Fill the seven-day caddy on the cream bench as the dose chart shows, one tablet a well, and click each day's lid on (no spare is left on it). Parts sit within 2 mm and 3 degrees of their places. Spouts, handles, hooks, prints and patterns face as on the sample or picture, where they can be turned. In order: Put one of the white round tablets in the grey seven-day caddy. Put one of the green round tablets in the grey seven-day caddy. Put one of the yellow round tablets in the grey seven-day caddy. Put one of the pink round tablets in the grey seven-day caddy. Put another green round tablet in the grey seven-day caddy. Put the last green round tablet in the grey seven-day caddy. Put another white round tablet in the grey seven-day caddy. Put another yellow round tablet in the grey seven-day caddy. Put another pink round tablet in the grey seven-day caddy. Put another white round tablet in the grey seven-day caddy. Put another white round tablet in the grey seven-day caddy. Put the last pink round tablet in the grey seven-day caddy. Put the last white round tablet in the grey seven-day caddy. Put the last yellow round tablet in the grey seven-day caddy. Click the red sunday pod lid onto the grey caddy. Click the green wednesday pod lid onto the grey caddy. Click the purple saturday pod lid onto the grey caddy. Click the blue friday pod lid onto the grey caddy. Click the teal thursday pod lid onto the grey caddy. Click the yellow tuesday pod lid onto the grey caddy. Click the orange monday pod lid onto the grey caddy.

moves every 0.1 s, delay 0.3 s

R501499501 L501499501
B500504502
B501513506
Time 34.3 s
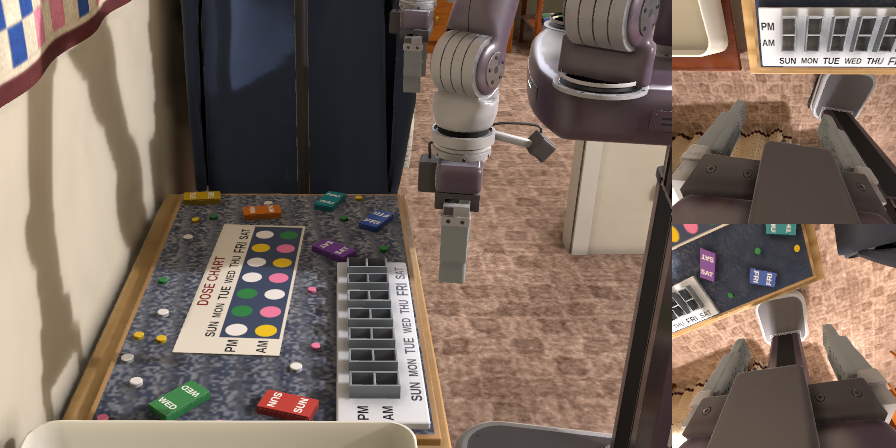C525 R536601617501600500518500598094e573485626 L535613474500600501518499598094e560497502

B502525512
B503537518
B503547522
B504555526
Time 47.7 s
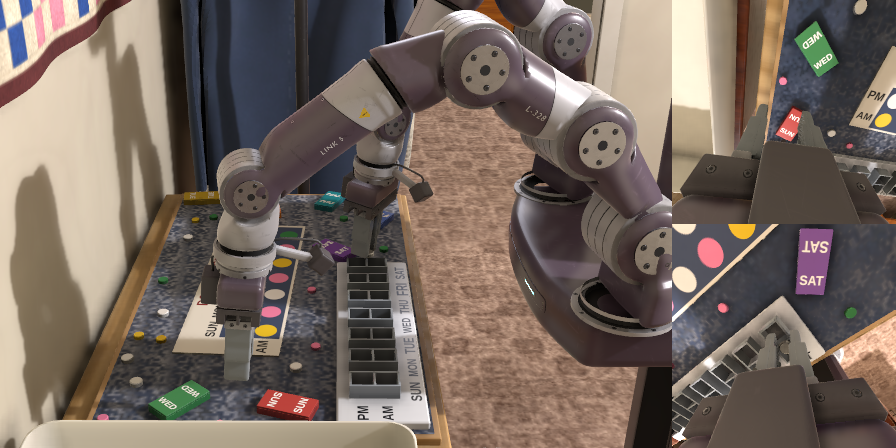C525 R512654557489599506546500589017e557540566 L472644463492600500500500600041e537553473

hold
R501501500
R501499500
R500497499
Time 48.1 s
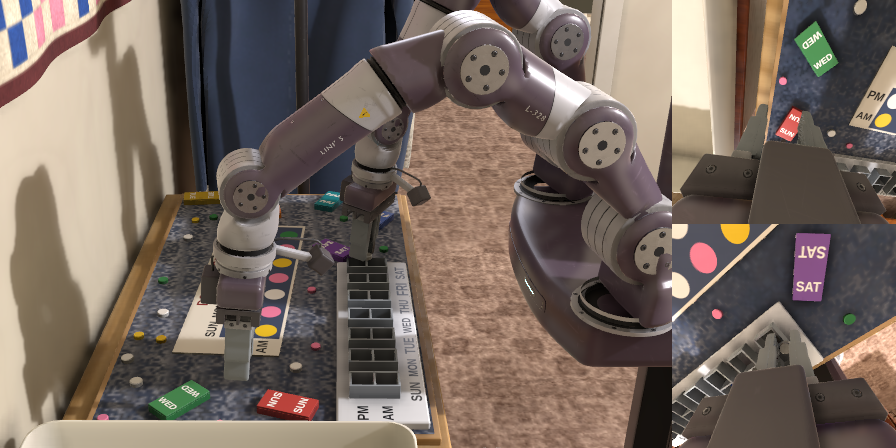C525 R512656559489599506546500589017e555541566 L471644463492600500500500600041e537553473

R495497495
R490498492 L501499500
R491501493
R495501496
R499501499
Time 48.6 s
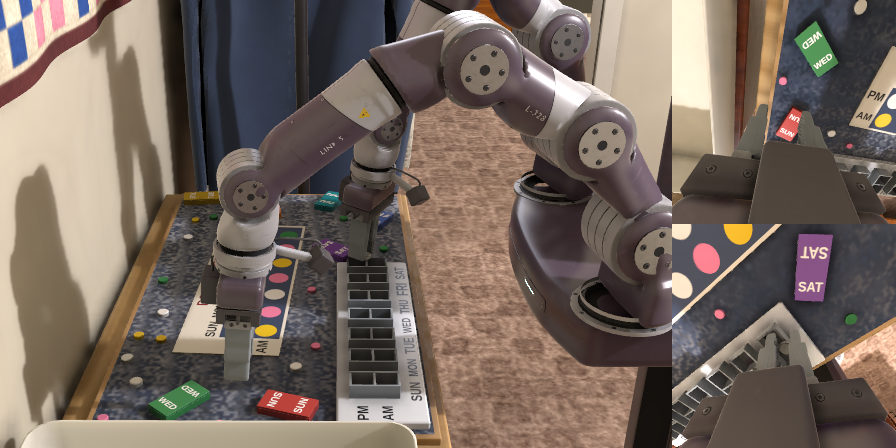C525 R511656558489599506546500589017e555541566 L472644463492600500500500600041e537553473

hold
hold
hold
hold
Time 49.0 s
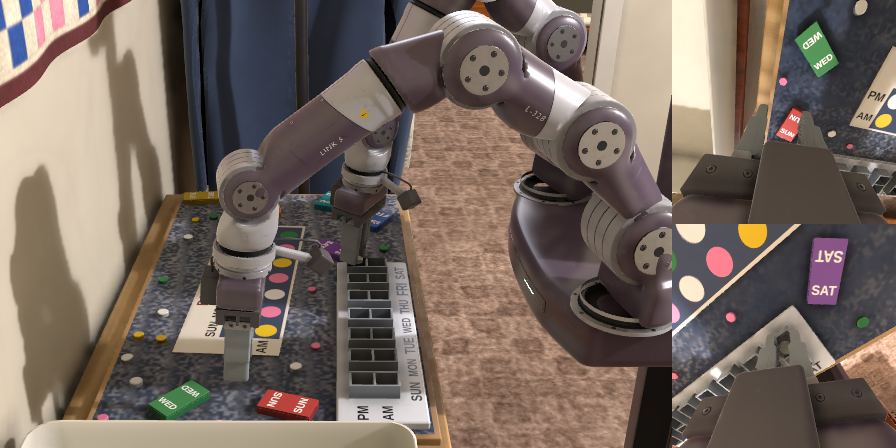C525 R508656556490599506546500589017e552542565 L471644463492600500500500600041e536553473

R500499500
hold
R501499500500500500504
hold
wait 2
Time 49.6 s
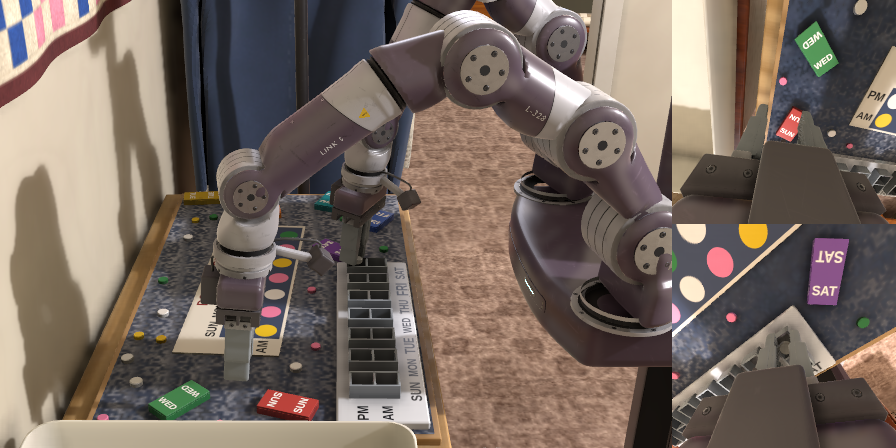C525 R508656556489599506546500589017e552542565 L471644463492600500500500600041e536553473

R502498502500499500500
R506494510499495499500
R511491520498491498500
R517493532498486496500
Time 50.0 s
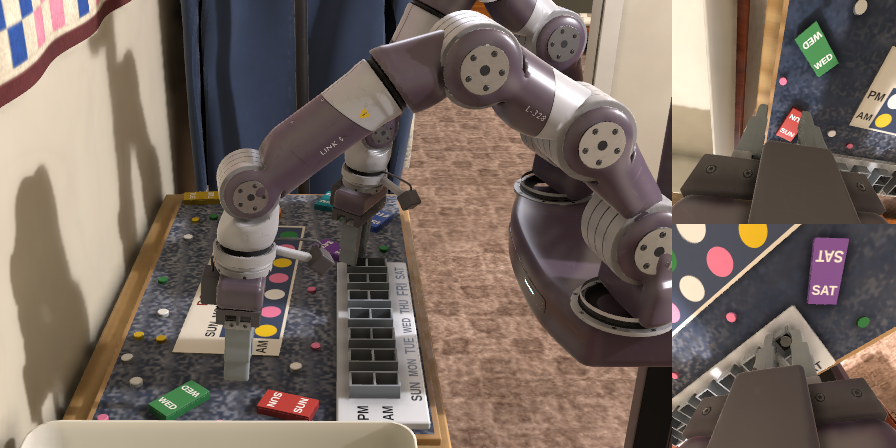C525 R508656556490599506546500589021e552542565 L471644463492600500500500600041e536553473

R521497540499483495509
R521504541499483495500
R520510537500484495500
R514514526500487496500
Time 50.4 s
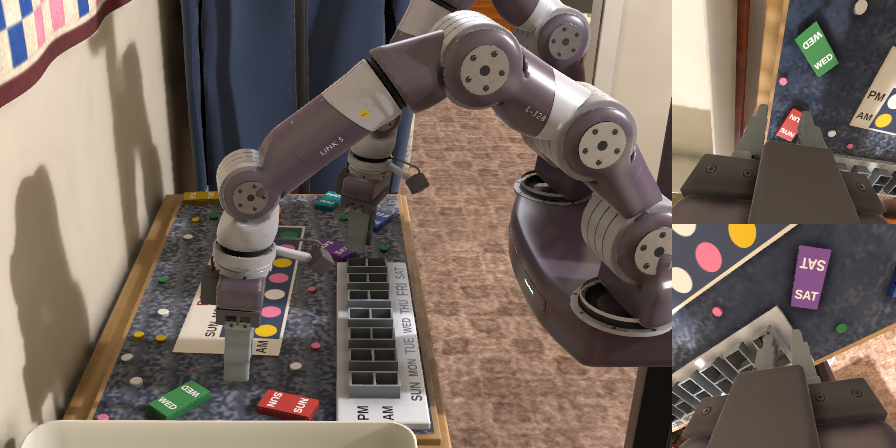C525 R511654561491600503537501593021e556539570 L471644463492600500500500600041e536553473

R508515514501491497500
R504510506
R502504502
R502500501500500500500
